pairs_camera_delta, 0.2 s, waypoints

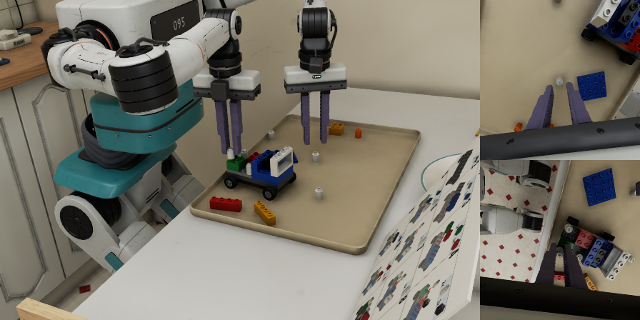R -18 -26 1094, 6 89 45, 94 10 -33, 14. L 171 -51 1174, 7 89 45, -100 8 -1, 26. Base. Camera 1310, -7 -89 -45

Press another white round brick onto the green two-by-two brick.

R: position x=+0 y=+3 z=+1 grip=-14 | L: position x=+0 y=+0 z=+0 | base forward=+0 left=+0 turn_left=+0.0
